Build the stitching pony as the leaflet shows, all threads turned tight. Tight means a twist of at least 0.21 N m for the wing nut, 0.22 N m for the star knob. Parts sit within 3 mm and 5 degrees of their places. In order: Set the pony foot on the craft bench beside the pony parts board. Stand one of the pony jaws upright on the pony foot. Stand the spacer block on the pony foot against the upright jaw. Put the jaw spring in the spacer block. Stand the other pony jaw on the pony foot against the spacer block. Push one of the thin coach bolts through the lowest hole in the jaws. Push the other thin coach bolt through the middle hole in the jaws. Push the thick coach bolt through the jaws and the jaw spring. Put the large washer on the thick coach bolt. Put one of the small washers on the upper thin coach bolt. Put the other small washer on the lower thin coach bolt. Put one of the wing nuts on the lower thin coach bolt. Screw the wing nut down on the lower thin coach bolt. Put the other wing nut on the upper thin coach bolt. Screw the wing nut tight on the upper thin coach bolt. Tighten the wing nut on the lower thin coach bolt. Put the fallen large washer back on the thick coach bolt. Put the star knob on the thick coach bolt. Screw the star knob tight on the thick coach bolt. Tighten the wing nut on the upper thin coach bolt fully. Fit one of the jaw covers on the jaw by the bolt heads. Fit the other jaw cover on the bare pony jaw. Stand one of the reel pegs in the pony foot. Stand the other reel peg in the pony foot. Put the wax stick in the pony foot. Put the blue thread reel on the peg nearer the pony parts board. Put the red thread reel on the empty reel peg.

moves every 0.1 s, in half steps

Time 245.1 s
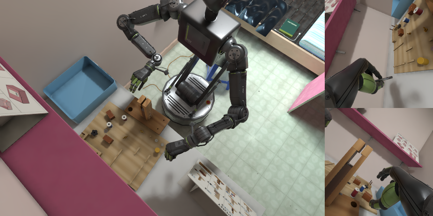C569 R465777387454566440461425447067t515506625i524587626m506588626r490540566l479539560e446744484 L515764284477580444597526497000t515463624i516444625m507456565r490458558l478459552e606759344

B491496529
B495498516
hold
hold
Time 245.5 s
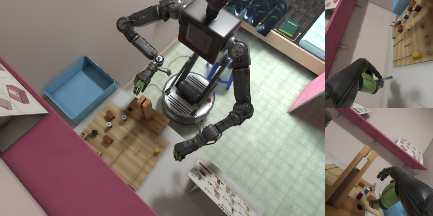C569 R468777384457566438463425446067t515506625i524587626m506588626r490540566l479539560e446744480 L523764284479580443597526501000t515463624i516444625m507456565r490458558l478459552e613759349

hold
hold
hold
hold
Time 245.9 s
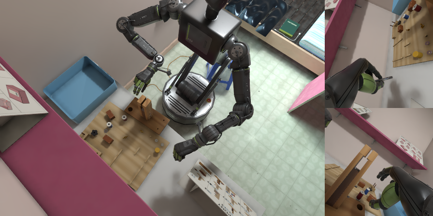C569 R468777385457566438463425446067t515506625i524587626m506588626r490540566l479539560e446744480 L523764284479580443597526501000t515463624i516444625m507456565r490458558l478459552e613759349

hold
hold
L506490506510498503500
L512482511519496506500
L514474517527494510500
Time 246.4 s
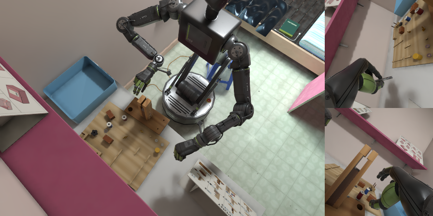C569 R468777385457566438463425446067t515506625i524587626m506588626r490540566l479539560e446744480 L524763285478583449596528504000t515463624i516444625m507456565r490458558l478459552e614758349

L513474523532492513500
L506474531534490514500
L501478539534492514500
L495480547534492514500
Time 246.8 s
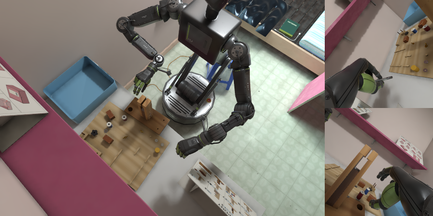C569 R468777385457566438463425446067t515506625i524587626m506588626r490540566l479539560e446744480 L525758292472591469592534518000t515463624i516444625m507456565r490458558l478459552e614758348

L489482553534490514500
L484484559533490515500
L479488564533490515500
L476492569531490514500
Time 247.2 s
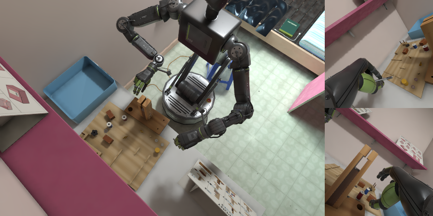C569 R468777385457566438463425446067t515506625i524587626m506588626r490540566l479539560e446744480 L522755304464593489586538533000t515463624i516444625m507456565r490458558l478459552e614761350

L472494573530488516500
L467500573532488517500
L463504576533488515500
L461510577531486514500
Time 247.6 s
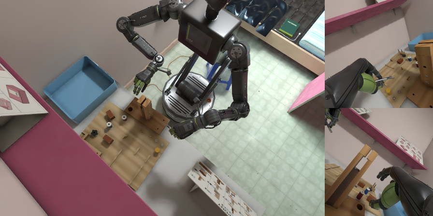C569 R468777385457566438463425446067t515506625i524587626m506588626r490540566l479539560e446744480 L514755321453588507578537550000t515463624i516444625m507456565r490458558l478459552e611768354

L459518576528484515500
L458528573530484516500
L459536567531484514500
L460548558530482512500
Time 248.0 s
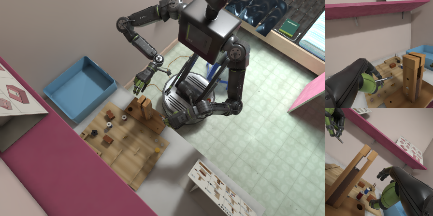C569 R468777385457566438463425446067t515506625i524587626m506588626r490540566l479539560e446744480 L505761336442579520567532567000t515463624i516444625m507456565r490458558l478459552e606778363

L460558549528482511500
L467558535522486510500
L478550520517488507500
L488528509
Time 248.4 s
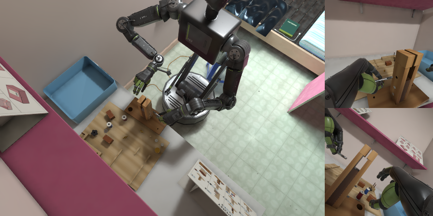C569 R468777385457566438463425446067t515506625i524587626m506588626r490540566l479539560e446744480 L498773344435571526557523579000t515463624i516444625m507456565r490458558l478459552e602787375

L498508504502498501500
L502500501
hold
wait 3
L503498499
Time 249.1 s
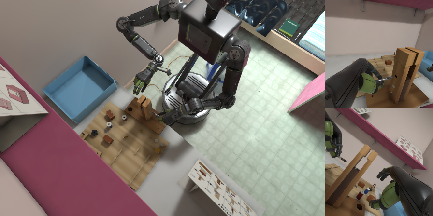C569 R468777385457566438463425446067t515506625i524587626m506588626r490540566l479539560e446744480 L497775344435571526556522580000t515463624i516444625m507456565r490458558l478459552e602788377

hold
hold
hold
L502498505497494496500
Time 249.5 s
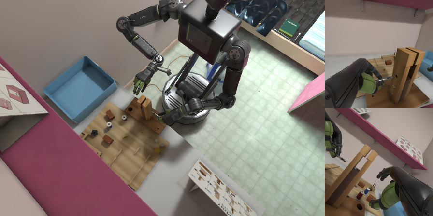C569 R468777385457566438463425446067t515506625i524587626m506588626r490540566l479539560e446744480 L497775344435571525556522580000t515463624i516444625m507456565r490458558l478459552e602788377

L501496507495488493500
L500496509496488491500
L499496506495490493500
hold
